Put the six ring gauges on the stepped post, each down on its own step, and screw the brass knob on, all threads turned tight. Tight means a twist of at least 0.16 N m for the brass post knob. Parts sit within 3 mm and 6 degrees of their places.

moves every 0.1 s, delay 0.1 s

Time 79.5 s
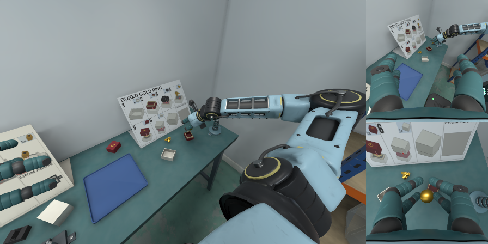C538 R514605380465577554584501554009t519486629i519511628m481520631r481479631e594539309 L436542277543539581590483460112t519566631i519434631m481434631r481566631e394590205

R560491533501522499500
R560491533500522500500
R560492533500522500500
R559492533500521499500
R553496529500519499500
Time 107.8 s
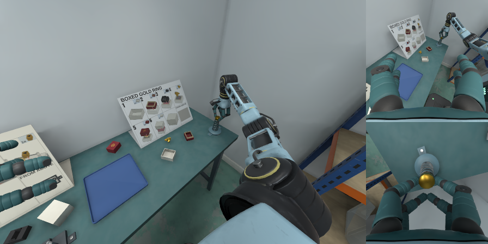C538 R559612402500600499460500592024t518480631i519520631m481507627r481493627e570576328 L436543277543539581590483461112t519566631i519434631m481434631r481566631e394590205

R500498499501499500500t500509497i500487495m500498499r500502499
R500498499501495500500t500503499i500495499m500499500r500501500
R499498501501484500500t500499500i500501500m500501500r500499500
R498498503500470500500t500497500i500503500m500503500r500497500
R495498505500452500500t500495500i500505500m500505500r500495500
R493499505500439500500t500493500i500508500m500513503r500486503
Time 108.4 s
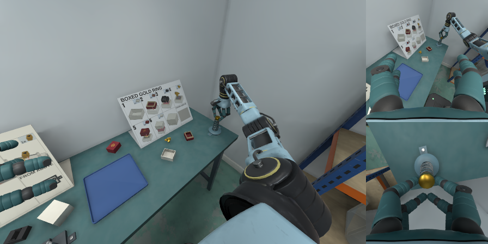C538 R558611403500600500441500581029t518477632i519522632m481508627r481492627e569574329 L436543277543539581590483461112t519566631i519434631m481434631r481566631e394590205

R490499504500431500500t500496499i500505499m500515503r500485503
R489499502500429500500t500499499i500502499m500513503r500487503
R489499500500428500500t500501500m500508502r500492502
R489499497501427500500i500499500m500505501e499500501
R489499495501427500500m500503501r500497501
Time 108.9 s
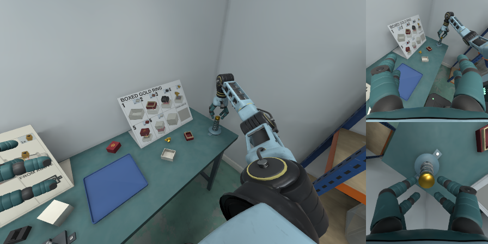C538 R554612404500600500402500483038t518473631i519527631m481525631r481475631e568572331 L436543277543539581590483461112t519566631i519434631m481434631r481566631e394590205

R489499493500427500500
R491499491500428500500
R493498489500428500500
R496498488500428500500
R498499486500427500500
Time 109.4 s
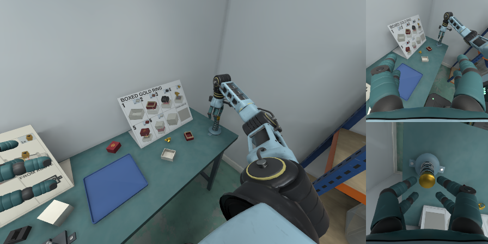C538 R550611402500600500458500409037t518473631i519527631m481526631r481474631e572571329 L436543277543539581590483460112t519566631i519434631m481434631r481566631e394590205

R500499486500427500500
R502499487500428500500
R505499488499428500500
R507499489499428500500
R509499490499427500500
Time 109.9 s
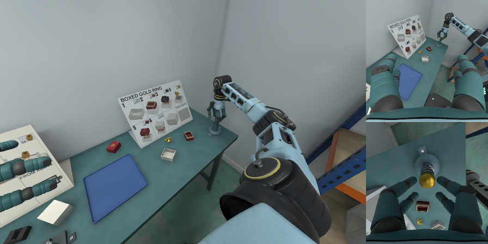C538 R551612397500600500568500426037t518473631i519526631m481526631r481474631e579567326 L436543277543539581590483460112t519566631i519434631m481434631r481566631e394590205

R510499492500427500500e511492494
R511499494500428500500
R511499497500428500500
R512498500500428500500
R511499503500427500500
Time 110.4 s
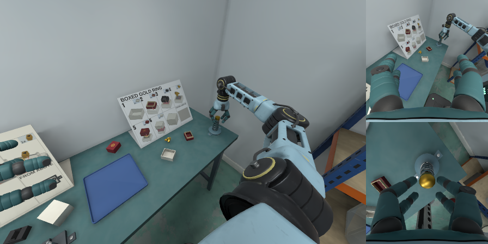C538 R555611395500600500597500524037t518473631i519526631m481526631r481474631e583563324 L436543277543539581590483460112t519566631i519434631m481434631r481566631e394590205

R510499505500427500500
R508499506500432500500t500506500i500494500m500494500r500506500
R505499504500452500500t500512500i500488500m500488500r500512500
R502499501500477500500t500512500
R500499498500499499500t500505498i500492498m500492498r500508498
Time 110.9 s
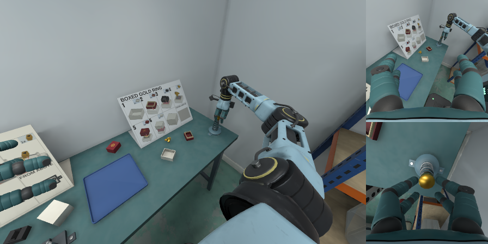C538 R558611397499600500548500588025t518480632i519521632m481518631r481482631e581564324 L436543277543539581590483461112t519566631i519434631m481434631r481566631e394590205

R499499497500512499500t500512494i500481492m500485493r500516493
R498499495500526500500t500519491i500470485m500476487r500524487
R496499494500540500500t500519491i500470485m500479488r500521488
R494498492501555500500m500486492
R491498492500565500500
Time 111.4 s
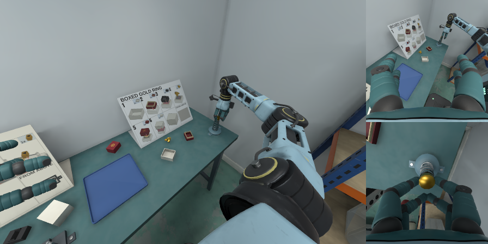C538 R557611396500600500579500561023t518481630i519520631m481506626r481495626e582563324 L436543277543539581590483461112t519566631i519434631m481434631r481566631e394590205

R489498494500571501500i500471485r500513492
R488498496500574501500
R488498498501575500500
R488498501501575500500
R489498504501575500500
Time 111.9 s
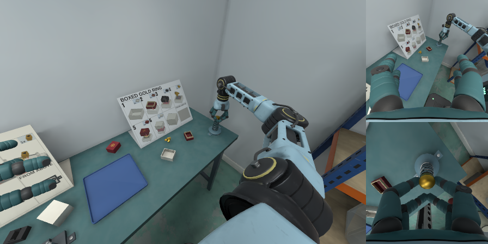C538 R552611395500600500592500460023t518481630i519520631m481506626r481495626e581565324 L436543277543539581590483461112t519566631i519434631m481434631r481566631e394590205

R491498506500575501500
R493498508500575500500
R495498509501575500500e482513508
R497498510501574500500e481513508
R499498510501574500500e482509508
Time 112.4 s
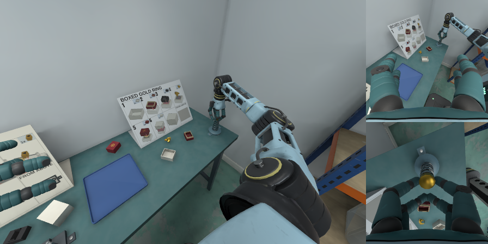C538 R550612399500600500506500400023t518481630i519520631m481506626r481495626e574570328 L436543277543539581590483461112t519566631i519434631m481434631r481566631e394590205

R502498510500575500500e483505507
R505498509500575499500e484503507
R507497508501575499500e487503506
R509497506501574499500
R510497504501574500500
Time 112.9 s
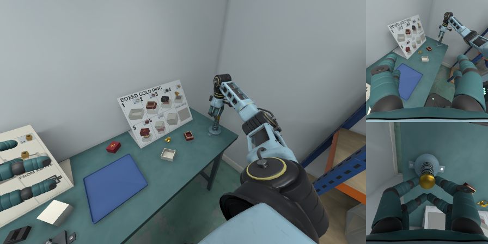C538 R552611404500600500414500449023t518481630i519520631m481506626r481495626e568572330 L436542277543539581590483461112t519566631i519434631m481434631r481566631e394590205

R511498501501575500500
R512498499500575500500
R511498497500572500500
R509497496500559500500
R506497495500544499500e500505498
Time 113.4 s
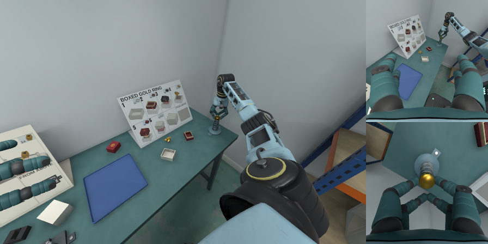C538 R556612404499600500409499542023t518480630i519519630m481506626r481495626e569573330 L436542277543539581590483461112t519566631i519434631m481434631r481566631e394590205

R504497496500532499500
R503498495500527500500
R503497495500526500500
R503497495500527500500
R503497495500527500500
